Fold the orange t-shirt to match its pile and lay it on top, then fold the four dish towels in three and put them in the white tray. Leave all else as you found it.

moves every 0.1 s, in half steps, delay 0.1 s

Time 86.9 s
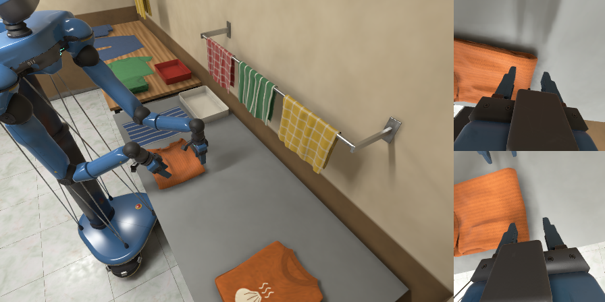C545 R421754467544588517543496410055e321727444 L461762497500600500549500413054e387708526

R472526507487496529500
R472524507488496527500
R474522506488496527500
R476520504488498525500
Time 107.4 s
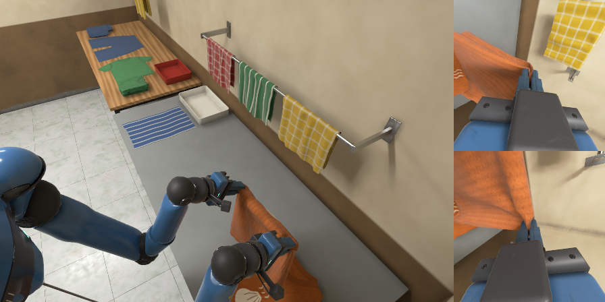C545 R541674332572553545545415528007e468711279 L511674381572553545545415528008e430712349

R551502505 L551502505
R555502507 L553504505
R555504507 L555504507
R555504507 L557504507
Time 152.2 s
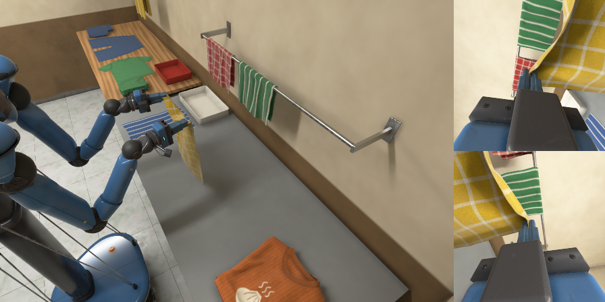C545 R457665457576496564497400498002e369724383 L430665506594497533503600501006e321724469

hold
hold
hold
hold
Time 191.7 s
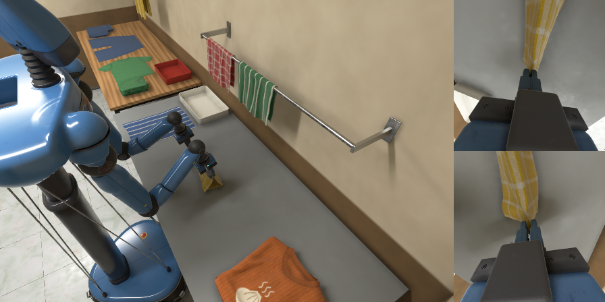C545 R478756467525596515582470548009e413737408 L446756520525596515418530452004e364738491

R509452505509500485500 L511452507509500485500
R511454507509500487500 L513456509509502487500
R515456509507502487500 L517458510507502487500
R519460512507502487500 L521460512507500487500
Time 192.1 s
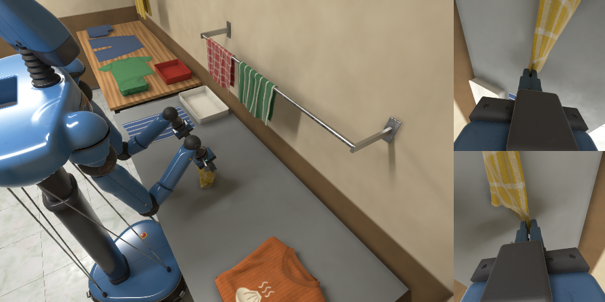C545 R481746468536591521579459545009e413737409 L449746522536591520421541454004e365737492

R521462514507500487500 L524462516509500487500
R523464514507500487500 L526464516507502487500
R523468514507502487500 L526468516507502487500
R521472514507502487500 L524472516507500489500
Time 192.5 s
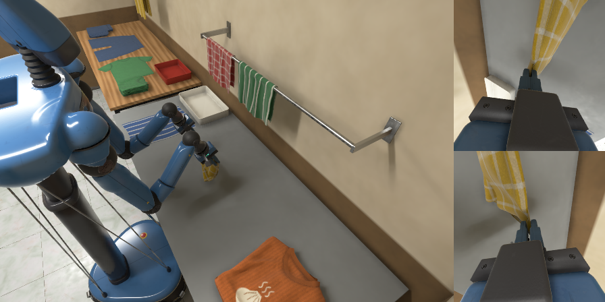C545 R486738472544586525575449542009e415736411 L455738525544586525425551457004e368736493

R519476512505500489500 L519476512505500489500
R511486507504500496500 L511486507
hold
hold
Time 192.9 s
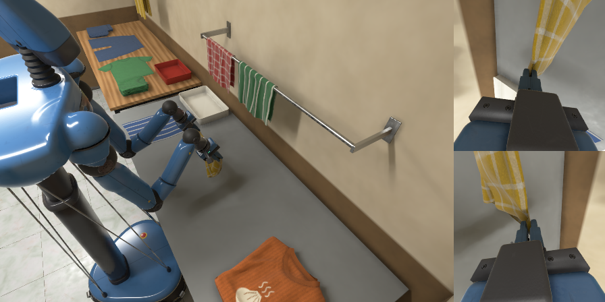C545 R488735473548583527573445541009e416735412 L458735527548583527428555459004e370736493

R500500498 L500500500
hold
hold
hold
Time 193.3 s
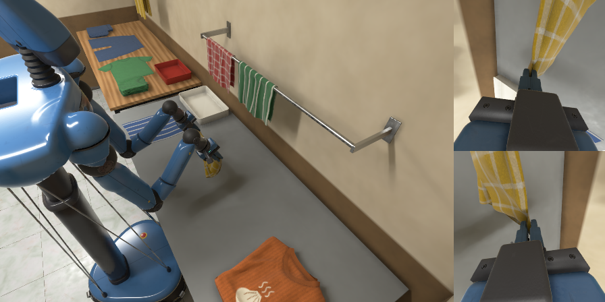C545 R488735473548583527573445541009e416735412 L458735527548583527428555459004e370736493

hold
hold
hold
hold
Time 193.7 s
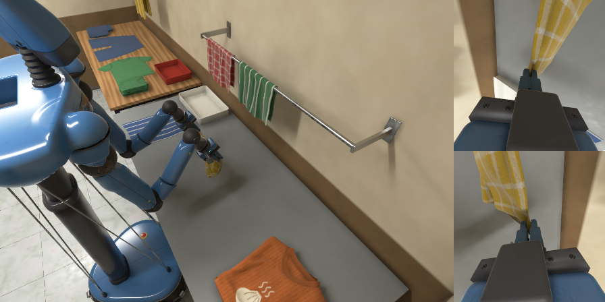C545 R488735473548583527573445541009e416735412 L458735527548583527428555459004e370736493

hold
hold
hold
B500502500
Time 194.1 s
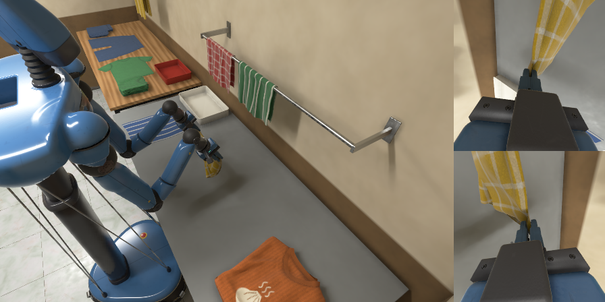C545 R488735473548583527573445541009e416735412 L458735527548583527428555459004e370736493

B500508500
B500517500
B501525500
B501533500
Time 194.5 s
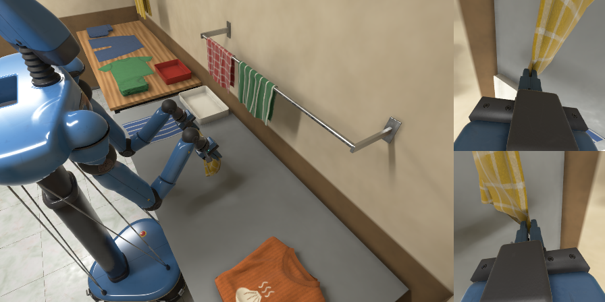C545 R486735478548583528573445540009e413735418 L455735532548583527428555459004e367736499

B502539500
B502545500
B502550500
B502554500
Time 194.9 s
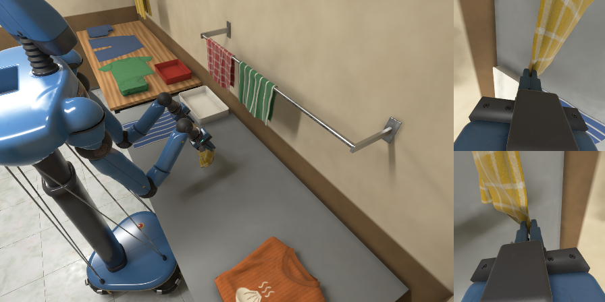C545 R476735497548583527573445541009e404735436 L446735550548583527428555459004e358736517

B503557500
B503560500
B502561500
B502561500
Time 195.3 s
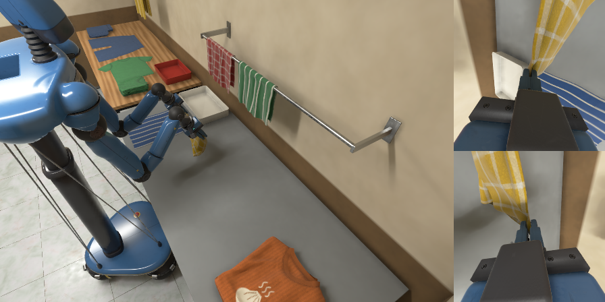C545 R464735521548583527573445541009e392735459 L434735574548583527428555459004e345736541

B503561500
B503558499
B502555500
B502551500
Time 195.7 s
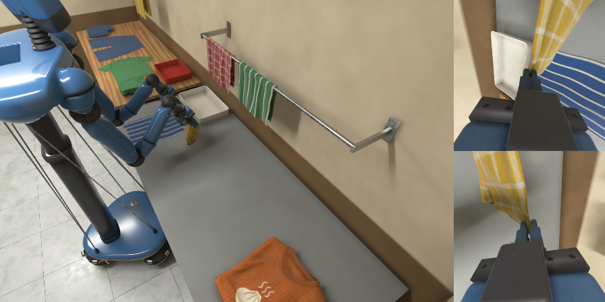C545 R452735544548583527573445541009e380735483 L422735598548583527428555459004e334736564

B502546500
B502540500
B501534500
B501527500
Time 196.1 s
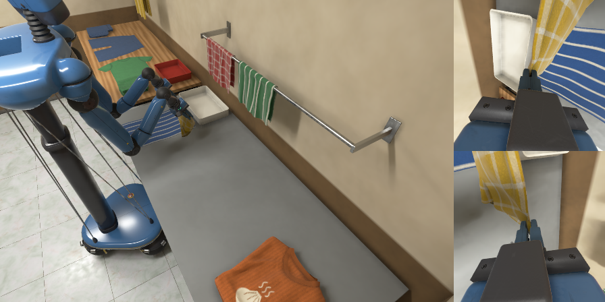C545 R444735561548583527573445541009e372735499 L413735615548583527428555458004e325736581

B501519500
B501511500
hold
hold
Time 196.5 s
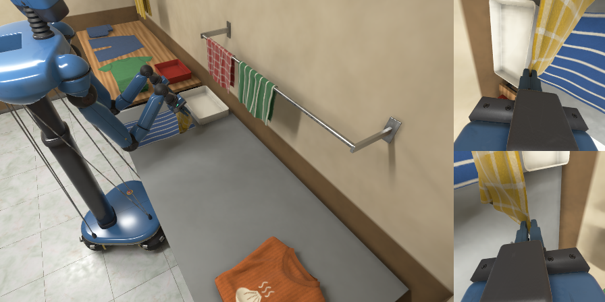C545 R441735566548583527573445541009e369735505 L411735620548583527428555458004e323736586

B500501500
B500503500
B500504500
B500505500
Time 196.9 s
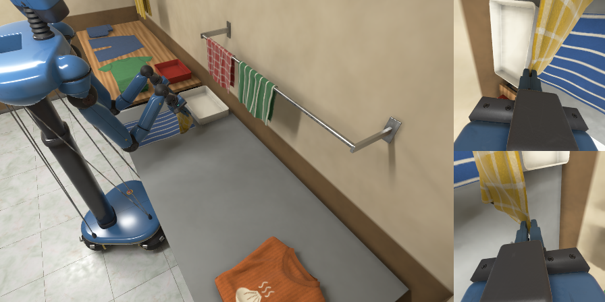C545 R441735566548583527573445541009e369735505 L411735620548583527428555459004e322736586

B500506500
B500506500
B500506500
B500507500
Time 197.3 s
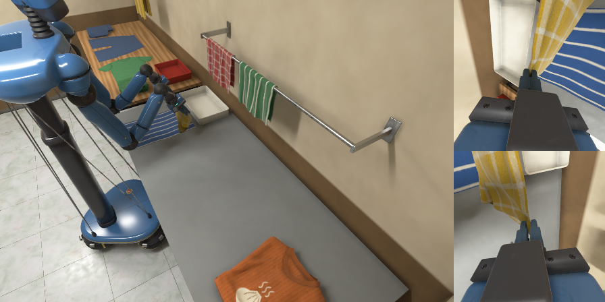C545 R440735568548583527573445541009e368735507 L409735622548583527428555459004e321736589

B500508500
B501509500
B501509500
B500509500
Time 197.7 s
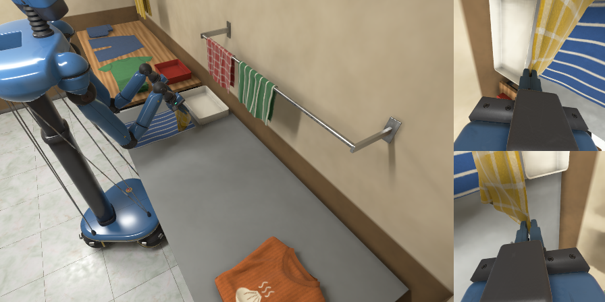C545 R438735572548583527573445541009e366735511 L408735626548583527428555459004e319736592

B500510500
B500510500
B501510500
B501510500
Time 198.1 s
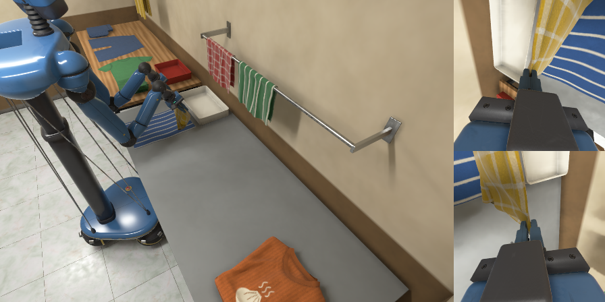C545 R436735576548583527573445541009e364735515 L405735629548583527428555459004e317736596

B501511500
B500511500
B500510500
B500510500
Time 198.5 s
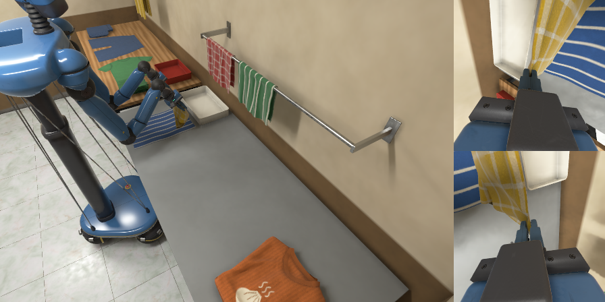C545 R434735580548583527573445541009e362735519 L403735634548583527428555459004e315736600

B500510500
B500510500
B501509500
B501508500
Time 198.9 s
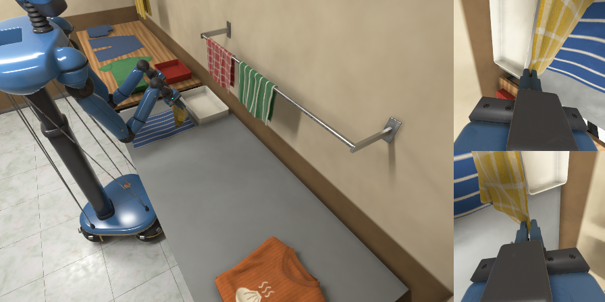C545 R432735584548583527573445541009e360735523 L401735638548583527428555459004e313736604

B500508500
B500508500
B500507500
B500506500
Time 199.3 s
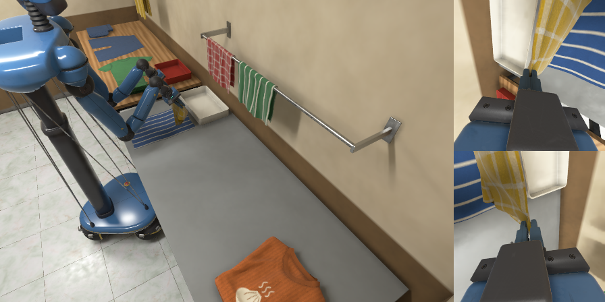C545 R430735587548583527573445541009e358735526 L400735641548583527428555459004e312736607

B500505500
B501504500
B501503500
B500503500
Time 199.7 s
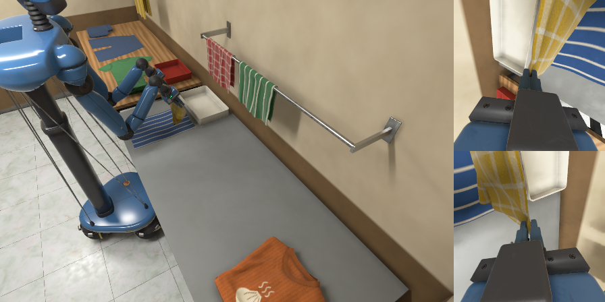C545 R429735589548583527573445541009e357735528 L399735643548583527428555459004e311736609

hold
hold
hold
hold
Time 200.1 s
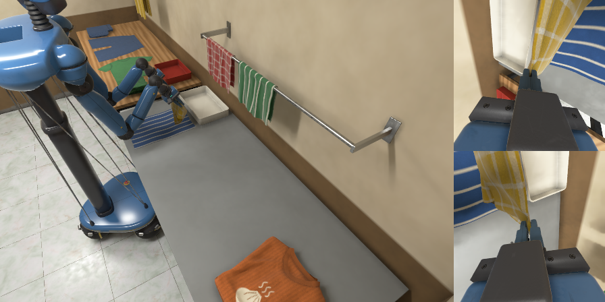C545 R429735589548583527573445541009e357735528 L399735643548583527428555459004e310736609

hold
hold
hold
hold
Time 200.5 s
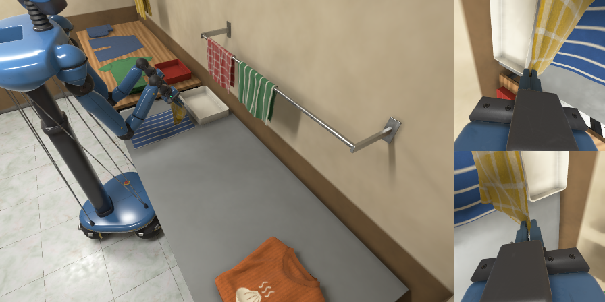C545 R429735589548583527573445541009e357735528 L399735643548583527428555459004e311736609

hold
hold
hold
hold
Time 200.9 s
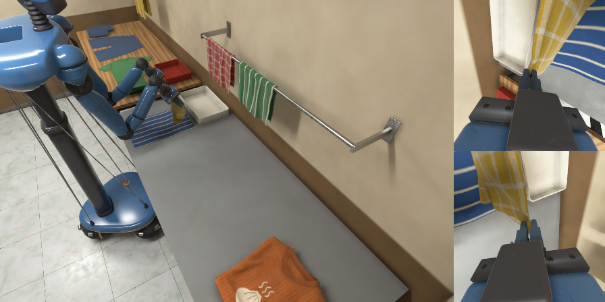C545 R429735589548583527573445541009e357735528 L399735643548583527428555459004e310736609

hold
hold
hold
hold
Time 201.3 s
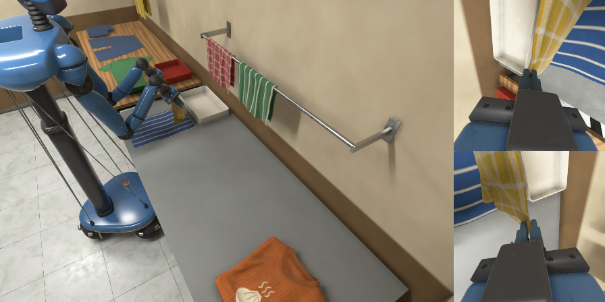C545 R429735589548583527573445541009e357735528 L399735643548583527428555459004e310736609

hold
hold
hold
hold
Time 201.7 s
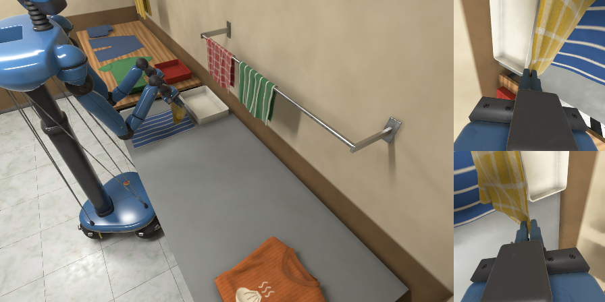C545 R429735589548583527573445541009e357735528 L399735643548583527428555459004e310736609

hold
hold
R500498502 L500498502
R505492510502500498500 L505496510502500498500
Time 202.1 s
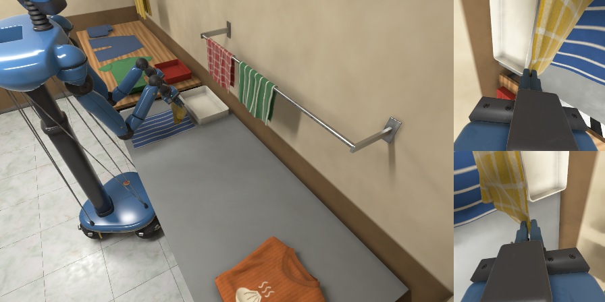C545 R429735589548583527573445541009e357735528 L399735643548583527428555459004e311736609

R510486519503500494500 L510492519503500494500
R512482525503500494500 L512490525503500492500
R517480527503500492500 L515488529505500491500
R519480528505500491500 L519488530505500491500
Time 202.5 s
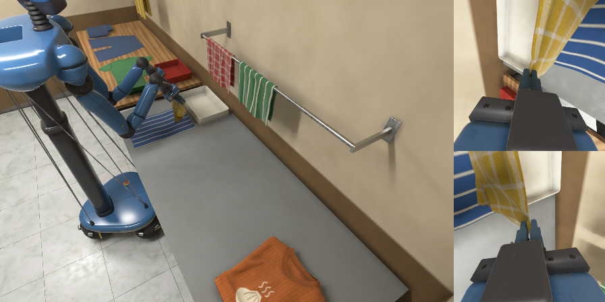C545 R432731594552580529570440539009e359734531 L402733648553580529431560460004e311735611

R521482532505500491500 L521490530505500491500
R525482534505500491500 L525490534505500491500
R527482534505500489500 L527490536507500491500
R531484535507500489500 L531492535507500489500
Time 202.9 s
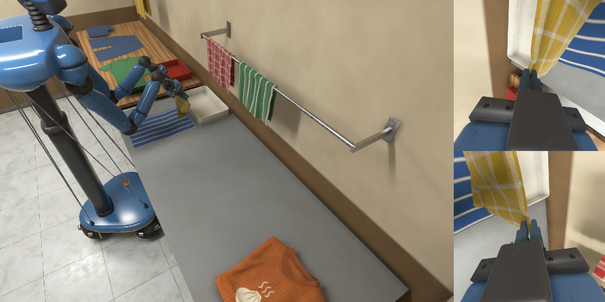C545 R438727602558575532566434537009e362732535 L407731656558575532435566463004e314734613

R533488535507500489500 L533494535505500489500
R537488535505500489500 L538494537505500489500
R542490536505500489500 L542496538507500489500
R546492540507500489500 L546498540507500489500
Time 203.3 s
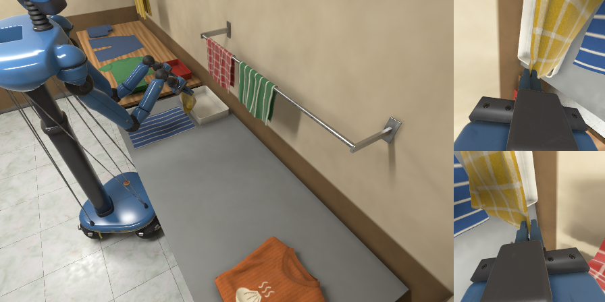C545 R446725610563569535560427534009e365729540 L416730664563569535440573466004e317733616

R550494542507500487500 L550498542507500487500
R552492541507500487500 L552498541507500487500
R554494539507500489500 L552498539507500489500
R554496537505500489500 L552498537507500489500
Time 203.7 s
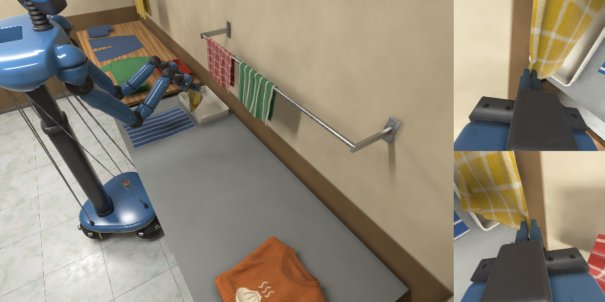C545 R458724619569561539554421530009e370725544 L428730673569561538447579470004e323729620

R554496535505500491500 L554498537507500489500
R553498531505500491500 L551498533505500491500
R551502529503498494500 L549500530503500494500
R547504530503498494500 L547504528503500494500
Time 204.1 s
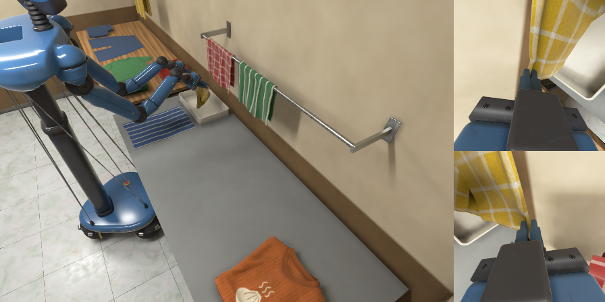C545 R470724627572556541548417528009e376720549 L439730681573555540452583473004e329725624

R545504528503500494500 L545504528503500494500
R542506524504500496500 L543506526504500496500
R540506522504500496500 L540506524504500496500
R538508521 L536506523
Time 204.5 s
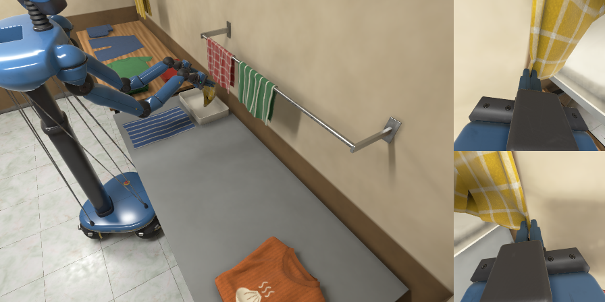C545 R480725633574552542545414525009e381714553 L449731687575552542455586475004e336719627

R534508521502500498500 L532506521502498498500
R532506519 L530508519
R526506516500500498500 L526508516502500498500
R515502509 L515502509
